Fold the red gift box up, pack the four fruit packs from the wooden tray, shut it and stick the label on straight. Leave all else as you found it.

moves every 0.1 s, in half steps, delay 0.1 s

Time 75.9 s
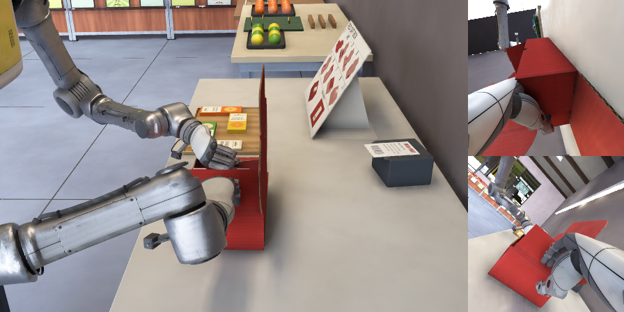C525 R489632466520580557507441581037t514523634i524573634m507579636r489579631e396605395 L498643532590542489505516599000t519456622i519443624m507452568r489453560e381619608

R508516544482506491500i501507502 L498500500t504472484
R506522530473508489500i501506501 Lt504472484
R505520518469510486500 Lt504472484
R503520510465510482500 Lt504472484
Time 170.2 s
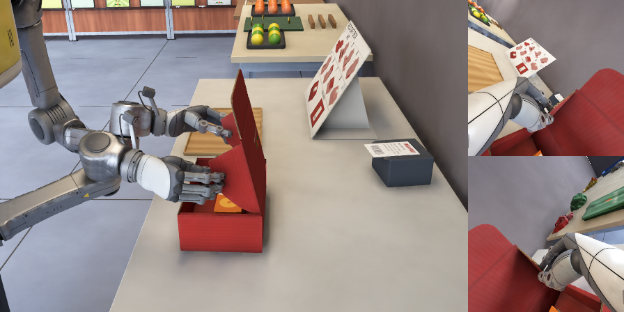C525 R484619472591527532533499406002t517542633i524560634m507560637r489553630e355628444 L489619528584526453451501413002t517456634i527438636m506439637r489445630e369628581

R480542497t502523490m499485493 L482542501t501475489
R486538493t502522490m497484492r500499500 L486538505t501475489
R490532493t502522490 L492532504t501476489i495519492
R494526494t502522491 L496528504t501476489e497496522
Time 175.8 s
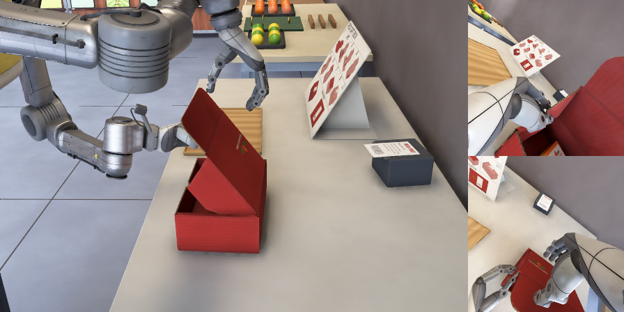C525 R493591519462592503592538492074t511506634i525596635m507596635r489597631e460545434 L485627531584526452450501414000t518456634i526441636m505441635r489446630e364627585

Lt501465482
R488506499500502500500 Lt501465482
R476514499500506500500 Lt501465482
R466522500 Lt501465482
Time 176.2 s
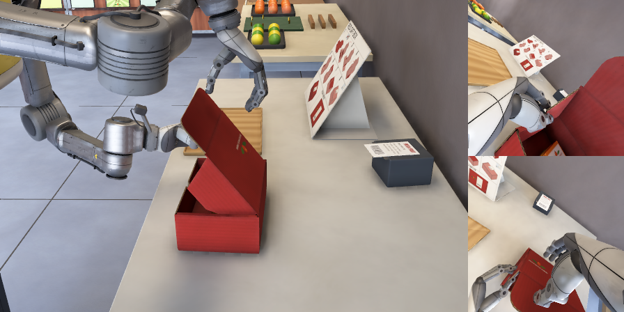C525 R491592518462593504592538491074t511506634i525596635m507596635r489597631e459547434 L485628531584526452450501414000t518456634i526441636m505441635r490447629e364627585

R462528500 Lt501465482
R462534502500500496500 Lt500465482
R466536502499500490500t500498500m500501500 Lt500465482
R474534501497500482500 Lt500465482
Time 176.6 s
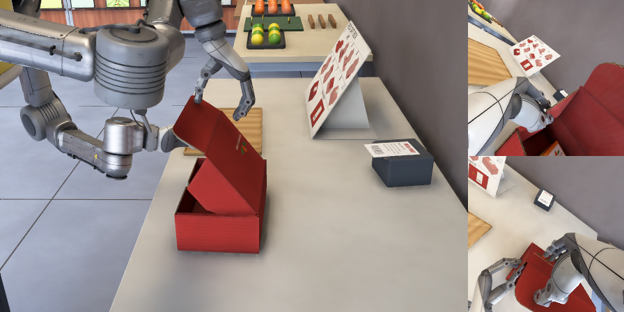C525 R484599519467594504594533490073t511507634i525596635m507596635r489597631e458552432 L485628530584526452450501414000t518456634i526441636m505442635r490447629e364627585

R482526501497500472500t500497500r500501500 Lt500465482m501512494
R488520501496500468500 Lt500465482
R490518499496500466500t500497500 Lt500465482
R496526498496500466500 Lt500465482
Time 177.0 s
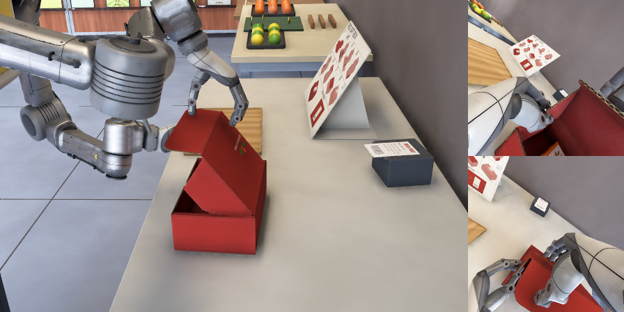C525 R483602519485599502598515489075t511505634i525596635m507597635r489597631e457555432 L485628530583526452450501414000t517456634i525441636m508441635r490447629e364627585

R500536500496498468500e494520502 Lt500465482
R510542497497498480500e496514502 Lt500465482
R518542497 Lt500465482
R524540495500500506500 Lt500465482
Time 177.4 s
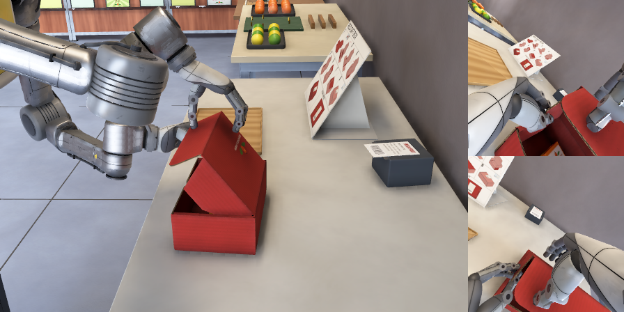C525 R485609519499600500599501489078t511503634i525596635m507597635r489597631e456558432 L485628530583526452450501414000t517456634i526441636m508441635r490447629e364627585

R528538495503500514500t500501500 Lt500465482
R530534494505502520500t500502500 Lt500465482
R530530494505502524500t501504500 Lt500465482
R530526494505500528500 Lt501465482
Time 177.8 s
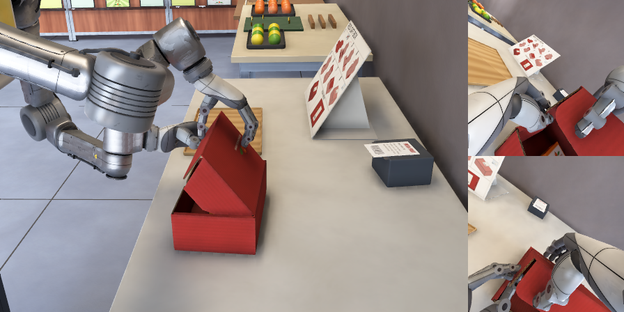C525 R490616518485599502598516489080t510500633i525596635m507597635r489597631e456560432 L485628530583526452450501414000t517456634i526441636m508441635r490447629e364627585

R530524494505500528500t501506500 Lt501465482
R522516497503500520500t501507500 Lt501466482
Rt501507500 Lt501466482
Rt501508500 Lt501466482m498513493r499502499
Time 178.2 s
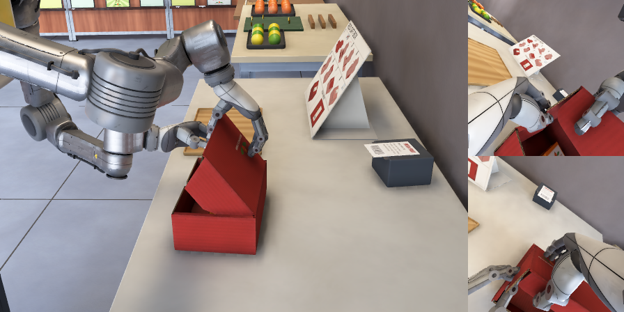C525 R493618518472596504595528490079t511502633i525597635m507598635r489597631e456560433 L485628530583527452450501414000t518456634i526441636m508441636r489448628e365627585

Lt501466482m498514493
Rt501508501 Lt501466482r500501500
R506506498500502504500 Lt501466482
Rt501508501m500498500 Lt500469484i495523488m498512493
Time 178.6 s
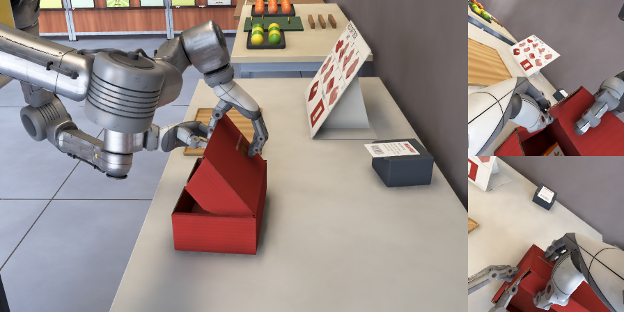C525 R493618518472596505595528490079t511502633i525597635m506598635r489597631e456560432 L485628530583527452450501414000t518456634i526441636m509441636r489448629e365627585

L496510500t500485495i497511496m498506498
Rt502510501 L496506500t500501500i501500500m499500500r499500500
Rt502511501 L496502500i501500500m500499500r500499500
L498498500i500500499
Rt502512501 L496494500t500500499i499500499m501499499r500498500
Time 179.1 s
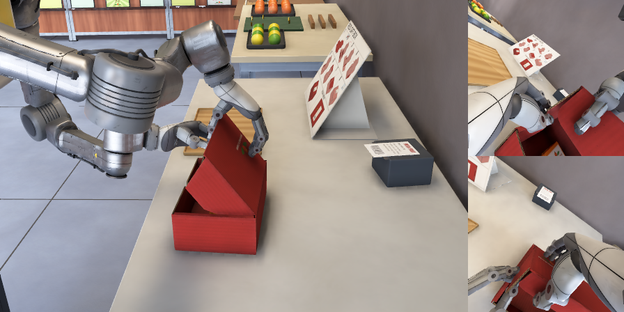C525 R494618518472596505595528490079t511502633i525597635m507598635r489597631e456560432 L485627530583527451449500414003t517458634i527438636m508439636r489447629e364627585

Rt502512501 L496492500i499501499r500499500
Rt502512501 L482492505500502500500t499503500i500497500m500496500r500496500
Rt502513501m500497500 L465494514500504500500i500499500m499498500r500495501
L457496524500508500500t499506501i500496500m499496500r500492501
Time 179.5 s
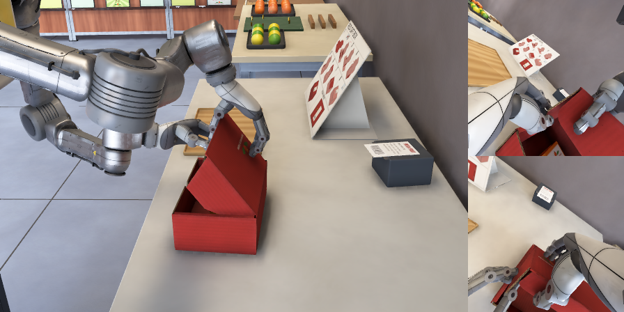C525 R494618518472596505595529490078t511503633i525597635m507598635r489597631e456559432 L483626531582528450448500414007t517460634i526437636m509437636r489444629e361626587

R500508500 L462496534500512500500t499507501i499494500m499494500r500489502e467480560
Rt502513501 L479498549500518500500t499508500i499493500m499493500r500489501e470476570
L497498566500524500500t500500499i499501500m499501500r500497501e468472572
R494514500498500494500m500496501 L514496575500530500500t500501500i500500499m499500500r500498501e476472571
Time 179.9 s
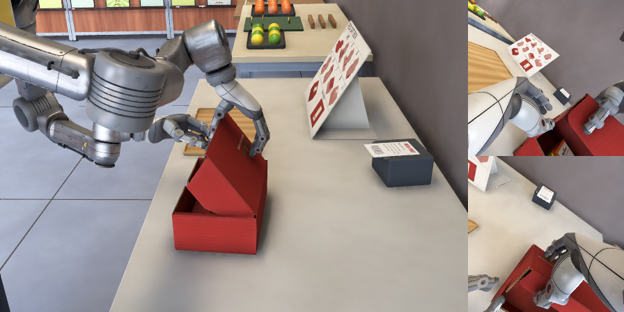C525 R494618518472596505595529489077t511505634i525598635m506598635r489597631e456559433 L476626539577528442440500420021t516467634i525430636m507430636r489432631e354622600

R486522501497500482500t502511501m500495501 L524490575500534498500i500501500e494468574
R480528501497500474500 L532486566500536498500t499504500i500496500m500496500r500496500e516466579
R478530501495500472500 L539482558500536500500t500501500i500499500m500499500r500499500e541458586
R480532501495500472500 L547482552500534500500t500503500i500497500m500498500r500497500e561448595
